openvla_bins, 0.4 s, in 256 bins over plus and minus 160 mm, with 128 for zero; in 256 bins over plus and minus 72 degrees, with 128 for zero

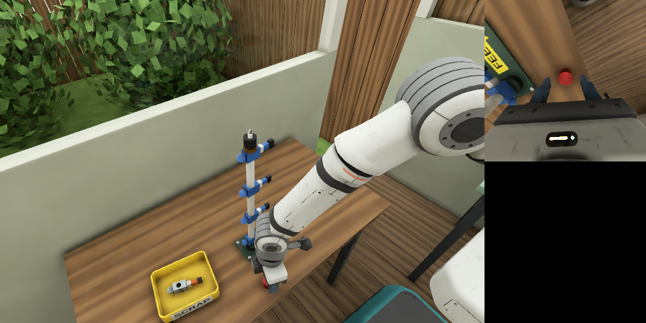R 72 316 700, 4 73 68, 28 65 -71, 59. Camera 751, -3 -73 -68

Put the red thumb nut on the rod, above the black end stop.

128 141 139 128 131 130 97
